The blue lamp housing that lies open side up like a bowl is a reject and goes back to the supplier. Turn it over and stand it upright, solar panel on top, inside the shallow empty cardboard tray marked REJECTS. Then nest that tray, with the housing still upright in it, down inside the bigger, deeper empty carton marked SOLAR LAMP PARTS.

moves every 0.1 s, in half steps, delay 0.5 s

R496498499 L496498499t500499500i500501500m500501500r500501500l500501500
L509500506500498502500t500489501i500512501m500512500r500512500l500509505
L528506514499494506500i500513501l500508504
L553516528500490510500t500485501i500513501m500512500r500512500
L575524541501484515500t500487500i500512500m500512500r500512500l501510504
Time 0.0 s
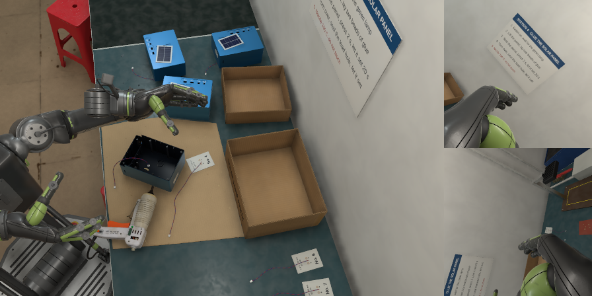C560 R435697333568490573569541441096t515488623i521606624m504606625r487607622l472604602e371723247 L486708394583509445444499417096t515512623i521394624m504394625r487393622l472396602e442767440

L590534555500480518500t500487500i500511500m500512500r500512500l500513502e492504510
L597546562501478523500t500488500i500510500m500512500r500512500l500513501e491500512
L594558568503478523500t500488500i500511500m500512500r500512500l500510500e492502510
L587566568505478524500t500490500i500510500m500511500r500511500l500508499e492502508
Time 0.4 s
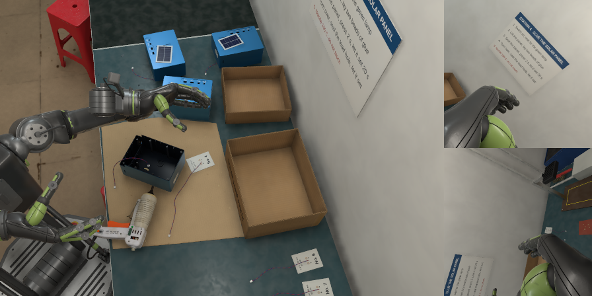C560 R435697333568490573569541441096t515488623i521606624m504606625r487607622l472604602e371723247 L489709395584511446446498416084t515503624i521405625m504403625r487403622l472402606e441767440

L581576571507478524500t500497500i500506500m500505500r500505500l500504500e492502508
L572582573509480524500t500498500i500504500m500504500r500504500l500503500
L562590573511480525500t500501500m500501500l500501500
L554594573513480525500t500493499i500505499m500503499
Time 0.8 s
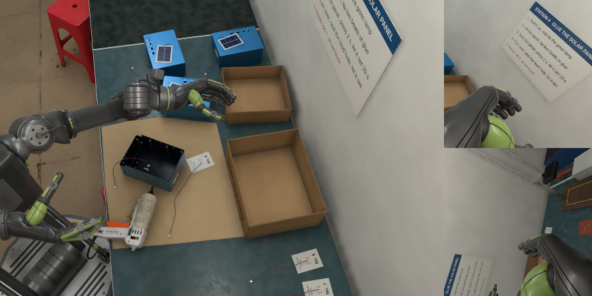C560 R435697333568490573569541441096t515488623i521606624m504606625r487607622l472604602e371723247 L509717407587523457458491410056t515488624i521418626m504417625r488417622l473418610e440769442

L544600571512482527500t500499500i500501500m500501500e497502503
L536602571512484527500t500494499i500503499m500502499e497500505
L525604573514484528500t500501500i500498500m500500501e498504502
L517608573516486530500i500498500e498506500
